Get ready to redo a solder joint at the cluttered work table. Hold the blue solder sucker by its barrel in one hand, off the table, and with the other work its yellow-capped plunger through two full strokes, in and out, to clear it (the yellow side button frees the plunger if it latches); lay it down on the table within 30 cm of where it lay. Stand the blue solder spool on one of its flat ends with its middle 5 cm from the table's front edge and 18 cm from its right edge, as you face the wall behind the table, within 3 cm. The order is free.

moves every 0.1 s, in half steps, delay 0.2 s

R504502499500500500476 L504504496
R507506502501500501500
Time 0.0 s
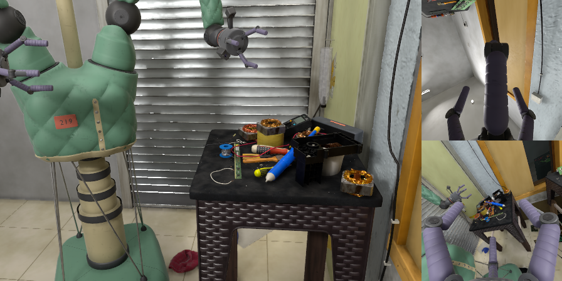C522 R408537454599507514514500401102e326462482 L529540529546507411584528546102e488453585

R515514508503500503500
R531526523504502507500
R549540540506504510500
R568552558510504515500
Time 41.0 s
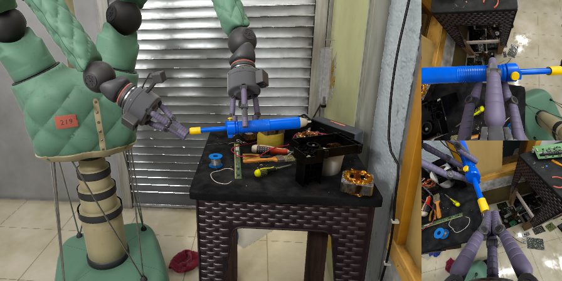C522 R482578457582553476497463407002e385480488 L517577460498574433410470469042e491470547

R581484492
R571484493
R559486491
R549486491
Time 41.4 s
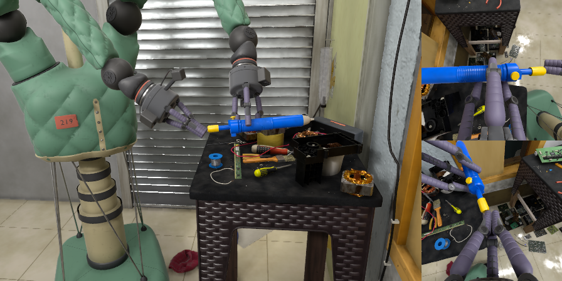C522 R491577457581553476497463407002e392482490 L519576461500574433410471468042e491470547

hold
R540488494
R530490495
R516496497
R489502499
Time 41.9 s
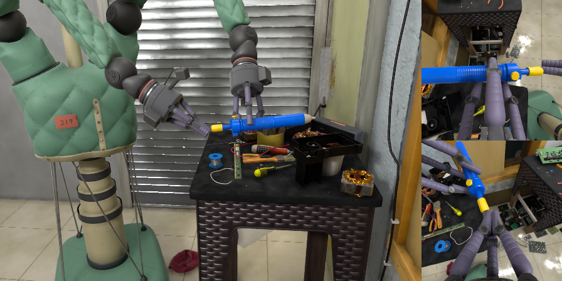C522 R493577456581553476497463407002e393483490 L519575460501574433410471467042e490470547

R467508502
R457500509
R460488515
R480460520
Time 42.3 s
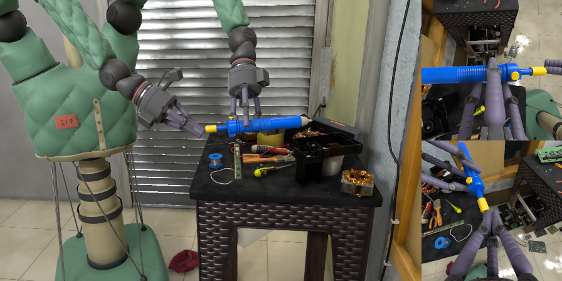C522 R488577457582552476496463407002e390482489 L517577460498574433410469469042e491470547

R507440526
R546440521
R577454514
R600472504
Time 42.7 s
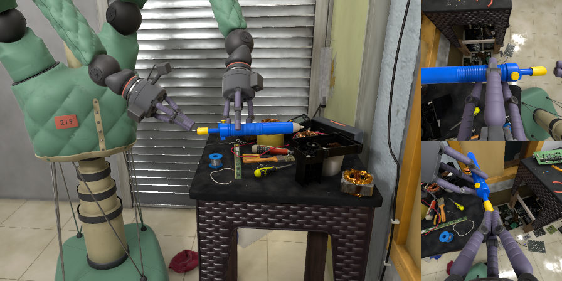C522 R483572460583550475496462408002e386477491 L513578460494574433410468472042e491471546

R605484500
R585502494
R560518489
R532536488
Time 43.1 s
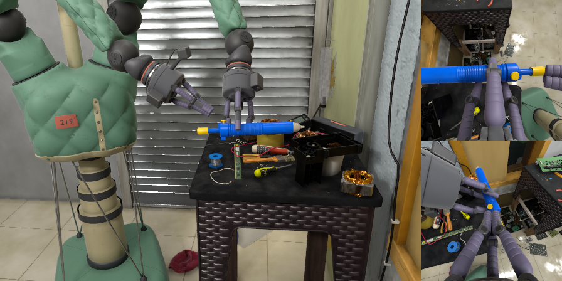C522 R497566462582551476496462408002e393476496 L513578460494574433410468472042e491471546

R515546492
R506550497
R503562503
R503568506
